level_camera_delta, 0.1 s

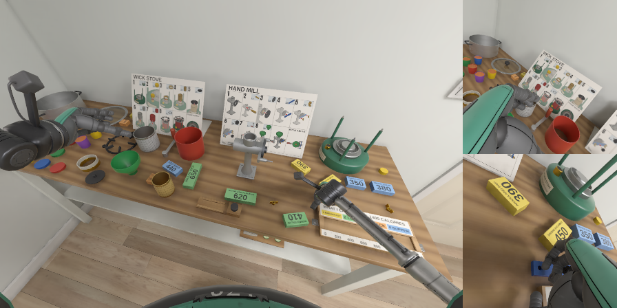R 337 636 360, -1 100 -1, 66 2 75, 21, tips 17 22 107, 17 72 108, 6 44 74, -10 40 66, -21 39 59. L -303 282 386, 58 57 58, 71 1 -71, 96, tips 15 12 123, 21 -106 124, 4 -106 125, -13 -107 122, -28 -104 102. Base. Head 0 46. Camera 649, 0 72 70, 100 0 0

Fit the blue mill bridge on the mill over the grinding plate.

R500503500500500500501t500500500i501500500m500500500l500500500 L500500500 B500500500
